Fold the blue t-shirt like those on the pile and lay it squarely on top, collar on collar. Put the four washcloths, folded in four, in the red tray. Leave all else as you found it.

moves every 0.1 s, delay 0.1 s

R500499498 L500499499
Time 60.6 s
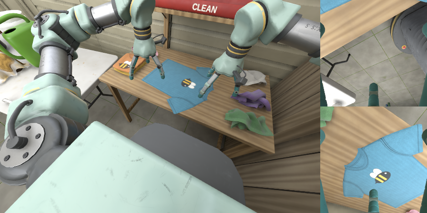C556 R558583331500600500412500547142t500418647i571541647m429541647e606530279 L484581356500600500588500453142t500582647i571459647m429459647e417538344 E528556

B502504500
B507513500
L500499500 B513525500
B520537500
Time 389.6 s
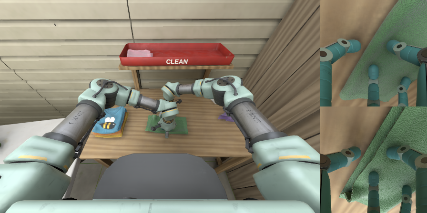C548 R512654363499600497493497400044t500470647i526515646m474515646e561562324 L510654335500600508417496555044t500530646i526485647m474485647e447565324 E500548

R500501499m500500501
L499501499
R500501499 Lt500500501
Rt500504500i497499500m503498500 Lt500497500i496502500m503502500
Rt500504499i495497499m505497498 Lt500496500
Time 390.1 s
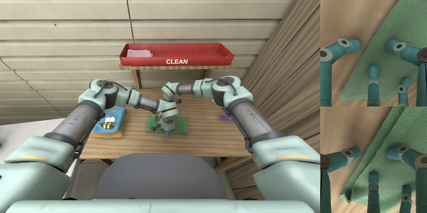C548 R512654363499600497494497400044t500470647i526515646m474515647e560563324 L510655335501600509417496555044t500530647i526485647m474485646e447566324 E500548

Rt500513495i483490493m517490492 L499502499t500488496i484509494m516509494
R500501499t500502500i498499500m503498500 Lt500476489i471517483m529517483
Rt500509497i489494496m511493496 Lt500474487i470518480m532518480
Rt500508498i492495497m509495497 L500500498t500485494i484509491m517509491
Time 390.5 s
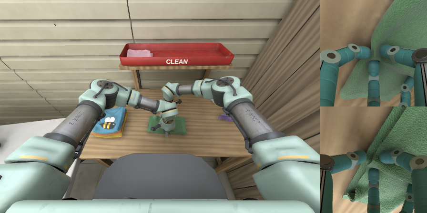C548 R512655363499600496493496400025t500478645i517511644m483511644e560563324 L510655335500600509417496555008t500516641i509495640m490495640e447566324 E500548

R500500499t500496502i506502503m494503503 L500500498t500495499i494502498m507503498
Ri510504504m490505504 Lt500498501i498500501m502501501
R500501499t500490504i513505505m487506505 L500501498t500499501i500499501m500500502
Rt500496501i510504504m489505504 Lt500501502i502498502m499499503
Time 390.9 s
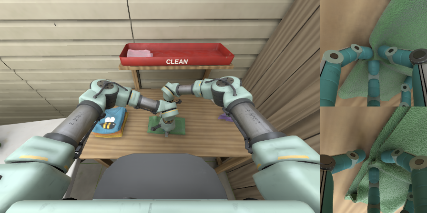C548 R512655363499600497493497400029t500476646i519512645m482511645e560563324 L510655335500600509417496555009t500516643i510495642m490494641e447566324 E500548

Rt500499500i509503503m491504503 L500502499i502498502m498498503
Lt500502502i502498502m497498503
Rt500505500i501500502m500499502 Li502498501
R501502498t500507498i492495497m508495497 L499502499t500503501i503498501m496498502
Rt500503500i498499500m502498500 Lt500504502i504497502m494497503
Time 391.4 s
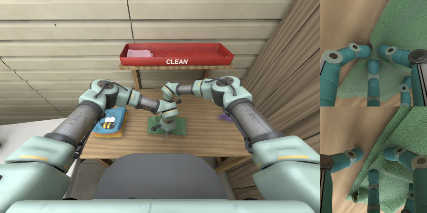C548 R512654363499600497493497400035t500475647i522513647m478513647e560563324 L511655335501600509417496555013t500516645i512493644m488493643e447566324 E500548

R501502499t500507498i490495496m510494496 L499501499t500505502i505497502m493496503
Rt500516493i480489489m520489489 Lt500500502i500500502m498498503
Rt500527484i467481475m533481475 L499502500t500495499i491505496m507503498
Rt500527482i468481472m533481472 Lt500486493i478513487m519510489
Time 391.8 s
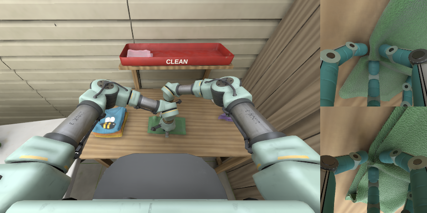C548 R512655363499600496493496400014t500485644i513508643m487507643e560563324 L511655335501600509417496556019t500517645i517490646m486492645e447566324 E500548

R500500500t500521487i474484479m529484477 L499502499t500480489i473515481m525514483
Rt500518489i476485482m527486480 Lt500485492i482510488m519510488
R501500500t500516490i478486484m525487482 Lt500488494i486508491m516508491
R501501500t500515491i479487485m523487484 Lt500490495i488507493m514506493
Rt500514492i481488487m522489486 L499502497t500491496i489506494m512505494
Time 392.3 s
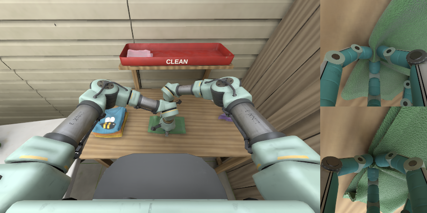C548 R512655363499600496494496400005t500490642i508506641m489505642e560563324 L510655336500600509417495555008t500514644i509495643m489496643e447566324 E500548

Rt500517490i478487484m525487482 Lt500488494i486508491m516507491
Rt500522485i472483476m530484474 Lt500478487i475514480m527514480
Rt500523483i471483474m532483472 Lt500472482i468518471m533517471
Rt500523484i471482474 Lt500472481i468518470m533517470
hold
R501500500
hold
L500502497
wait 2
R501497500 L500499497
R501493500 L500494498
R501486500499500499500 L500487498498500500500
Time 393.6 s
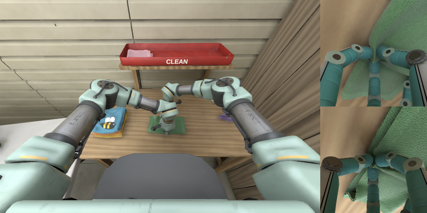C548 R512655363499600496494496400005t500490642i508506642m490505643e560563324 L510655336500600509417495555006t500513644i508496643m490496643e447566324 E500548

R500479499t500523484 L500480499
R500472498498500499500 L499474499498500500500
R499468498 L499469498498500500500
R500466498498501500500 L499466498
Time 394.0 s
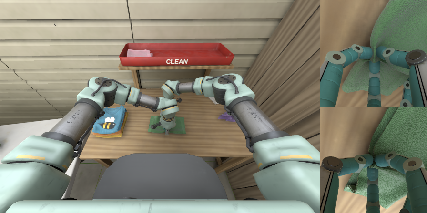C548 R512650362500600495494495400004t500490642i508505642m489505643e561560324 L510650335500600508417496555006t500513644i508496643m490496643e446563324 E500548

R500465497499501500500m532483472 L500465498499501500500
R500464497 L499466497
R500464497500502500500 L499466497500502500500
R499464497 L498466496
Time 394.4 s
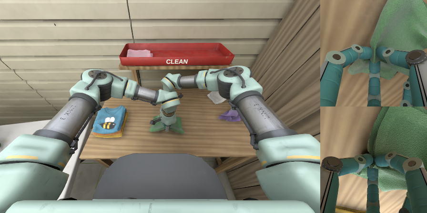C548 R512640362500600494493494400004t500490642i508505642m490504643e563553324 L510640335501600506417497556006t500513644i508496643m490496643e445556325 E500548

R499465496500502500500t500524483i471482473 L497465496500502500500
R499465496500503500500 L497466496500503500500
R500466496501504500500 L497466496500504500500
R501466496501507500500 L496466495501506500500
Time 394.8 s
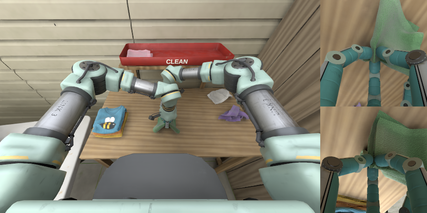C548 R512629361500600494491494401004t500490643i508505642m490504643e565545324 L510629335501600507419497558006t500513644i508496643m490496643e443548325 E500548

R502466495502509500500 L495466495502509500500
R502466494502511500500 L494466495502511500500
R502467493503511500500 L493467495502512501500
R503469493503511500500 L492470495502511501500
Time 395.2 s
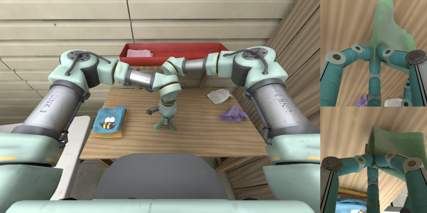C548 R512618360499600495482495402004t500490643i508505642m490504643e567538323 L508619334502600508424496565006t500512644i508496643m490496643e440540324 E500548

R503473493502510500500 L492473495502510501500
R503478494502508500500 L493478496502508500500
R502483495501506500500 L495483497501506500500i469518471
R501489497
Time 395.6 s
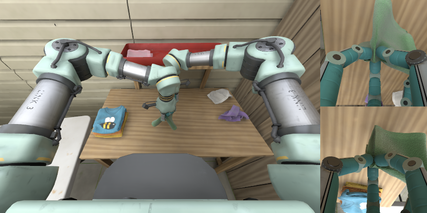C548 R513610358499600498471498404004t500490643i508505642m490504643e571532321 L506610333502599511432494573006t500512644i508495643m489497643e437533323 E500548

L498494498
R500497499500501500500
hold
hold
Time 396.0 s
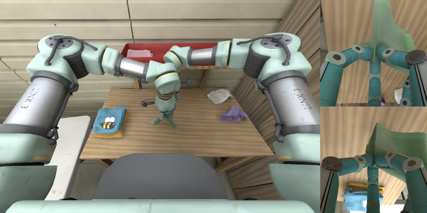C548 R514607357499600499468498405004t500490643i508505642m490505643e572530320 L505607332502599511434493575006t500512644i508495643m489497643e436531322 E500548

hold
hold
hold
hold
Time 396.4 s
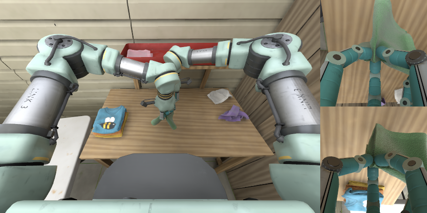C548 R514607357498600499468498405004t500490643i508505642m490505643e572530320 L505607332502599511434493575006t500512644i508495643m489497643e436531322 E500548

hold
hold
hold
hold
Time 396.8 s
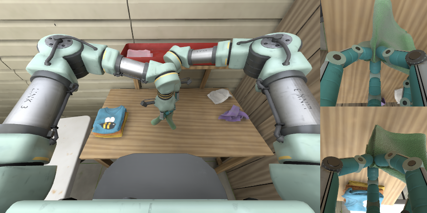C548 R514607358498600499468498405004t500490643i508505642m490505643e572530320 L505607332502599511434493575006t500512644i508495643m489497643e436531322 E500548

hold
hold
R500497499 L500497498
R500491499e498493501 L500491498e501490500
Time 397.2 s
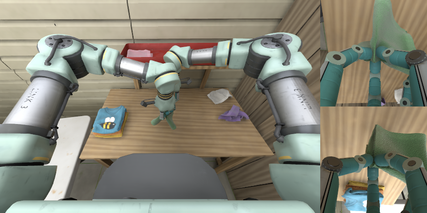C548 R514607358498600499468498405004t500490643i508505642m490505643e572530320 L505607332502599511434493575006t500512644i508495643m489497643e436531322 E500548

R500481499e498484501 L499482498e501481500
R500471499e498475501 L499472499e501472500
R500466499e498471501 L499467498e500470500
R500466499e498470501 L499466498e500470500
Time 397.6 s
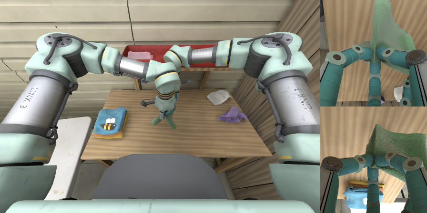C548 R514607357498600499468498405004t500490643i508505642m490505643e572530320 L505607332502599511434493575006t500512644i508495643m489497643e436530322 E500548

R500470499e497472501 L500470499e500473501
R500479499e497480501 L500479499e501480501
Le501490501
L499496498
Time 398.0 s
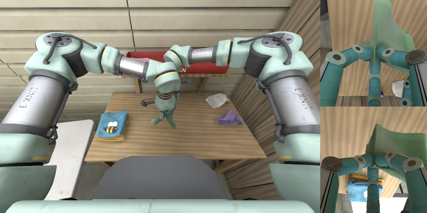C548 R514607358498600499468498405004t500490643i508505642m490505643e572530320 L505607333502599511434493575006t500512644i508495643m489497643e436530322 E500548

hold
hold
hold
hold
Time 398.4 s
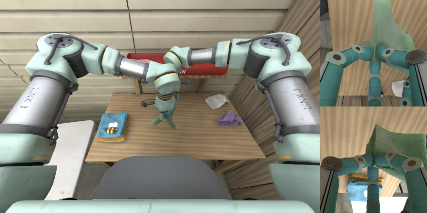C548 R514608357498600499468498405004t500490643i508505642m490505643e571530320 L505608332502599511434493575006t500512644i508495643m489497643e436531322 E500548

hold
hold
R501496498501502500500 L499496499501502500500
R502493496502505501500 L498493499502505501500
R503489494503509501500 L496489498503509501500
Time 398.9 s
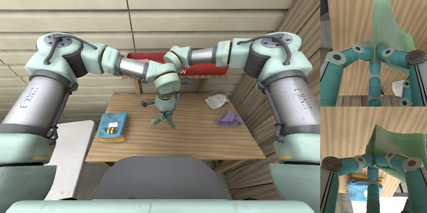C548 R514607357498600499467498405004t500490643i508505642m490505643e572530320 L505607332502599511435493575006t500512644i508495643m489497643e436530322 E500548

R505486491503512502500 L494486498504512501500
R506482489504516502500 L493481498504516501500
R507479489505518502500 L492478499505518502500m534516470
R507476489505520502500 L492476499505520502500
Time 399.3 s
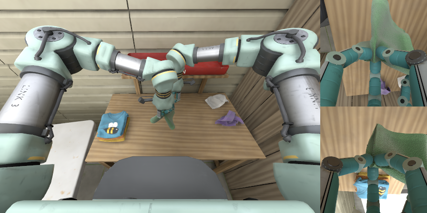C548 R515603355496600503455501411004t500490643i509504642m490504643e576527319 L503603332503599515446489583005t500512644i507495643m489497643e434527321 E500548

R507474489505520502500 L492474500506520502500
R506473490505520502500 L492473501506520502500
R506473491505520503500 L493472501506520503500
R506472491506520504500 L493472501506520504500
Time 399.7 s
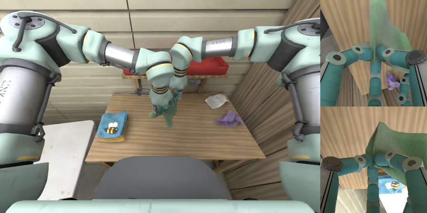C548 R518595352496599510436505423004t500490643i509504642m490504643e581522315 L501595333505598521466482592005t500512644i507495643m488497643e431520318 E500548

R506471492507520504500 L494471502507519505500
R506469492508519505500 L494470504508519505500
R506469493508519505500 L494468506508519505500
R505468493508519505500m531483471 L494467508508519505500
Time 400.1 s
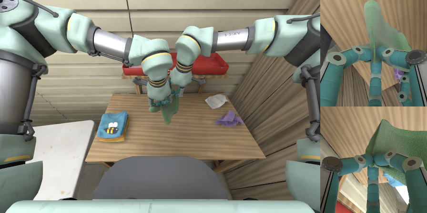C548 R520586351494598519421507439004t500490643i509504642m491504643e586518312 L499586335505596527487474596005t500512644i506495642m488498643e429513315 E500548

R504467494508519505500i469484473 L494467509508519505500
R503466495509519505500 L495466511509518505500
R503465495509518505500 L495465512509518505500
R503464496509517506500 L497464513510517505500
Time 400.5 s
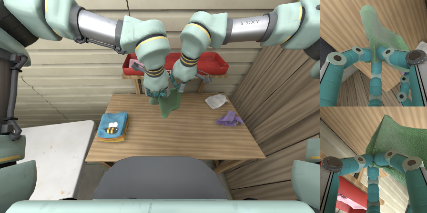C548 R521576349493595529409507458004t500490643i509504642m491504643e590512308 L498576338506594535509465593005t500513644i506495642m488499643e426505311 E500548

R502464498510515506500 L497464514511515505500
R502463502511512507500 L498463516512514505500
R501462505512511507500 L498463518513512505500
R501462509513510508500 L498462521513511505500
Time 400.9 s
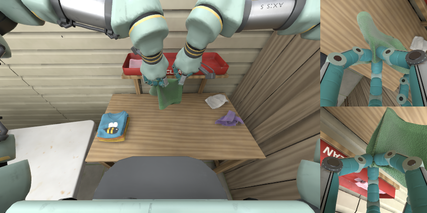C548 R522564350492591541404504474004t500490643i509503642m491504643e592507303 L497564344508589545527455585006t500513644i505494642m487499643e424499306 E500548

R501461512513509508500m531483471 L499461523514511505500
R501461516513509508500 L499460526514511505500
R501460519513509508500e501490492 L499460528514511505500
R500462519512508507500 L498462527513510504500t500473481
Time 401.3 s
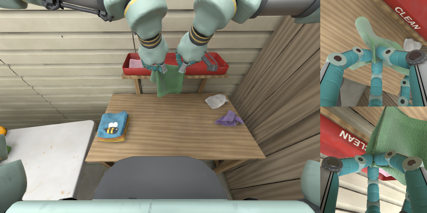C548 R522552355490583554401498484004t500490643i509503642m491504643e594504300 L497552352509582556539445574006t500513644i505494642m487499643e424494302 E500548

R500465518511507506500 L498465525511509504500
R499471515509506505500 L499471521509508503500i473519472
R499478512507505504500 L499478516507506502500
R500486507 L500487509
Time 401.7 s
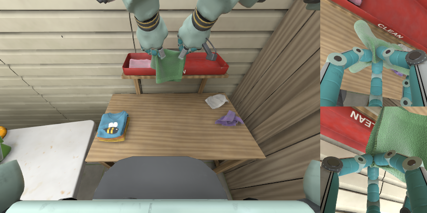C548 R522541361489576564401493492004t500490643i509503642m491504643e594501298 L497541361512575564549439562006t500513644i504494642m487500643e423492300 E500548

hold
hold
hold
hold
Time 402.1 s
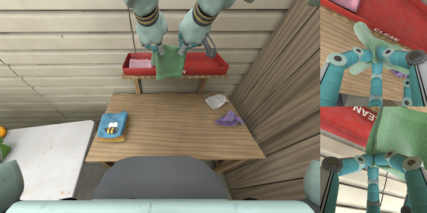C548 R522539363489574566401491493004t500490643i509503642m491504643e594500297 L497539363513574566550438560006t500513644i504494642m487500643e423491299 E500548

hold
L499498499
hold
hold
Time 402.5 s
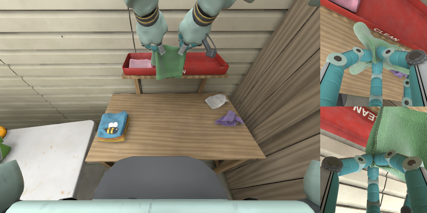C548 R522539363489574566401491493004t500490643i509503642m491504643e594500297 L497539363513574566550437560006t500513644i504494642m487500643e423491299 E500548

hold
hold
R499498503501500500500 L499499503501500500500
R499498509502500500500 L499498509502500500500
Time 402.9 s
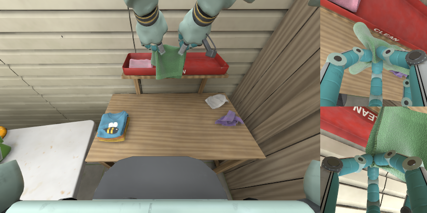C548 R522539363489574566401491493004t500490643i509503642m491504643e594500297 L497539363513574566550437560006t500513644i504494642m487500643e423491299 E500548

R498498518504500500500 L498498518504500500500
R498498525505500500500 L498497525505500500500
R497497533506500500500 L497497533506500500500e507508509
R497497538507500501500 L497497538507500500500
